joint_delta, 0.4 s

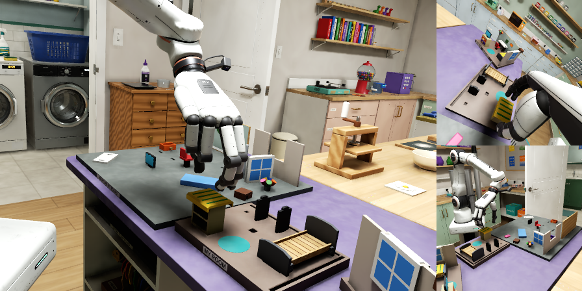R joints -44 4 112 -64 89 88, 477 214 133, 0 0 -100, 56 -83 1, 75, tips 21 19 176, 34 114 178, 9 115 178, -14 57 94, -30 55 84. Torso joints 403. Base. Camera 473 -488 378, 2 97 -26, 100 1 10

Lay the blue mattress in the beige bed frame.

R436652314488696561492t500504500i499496500m500497500r500500499l500500500 B500500500
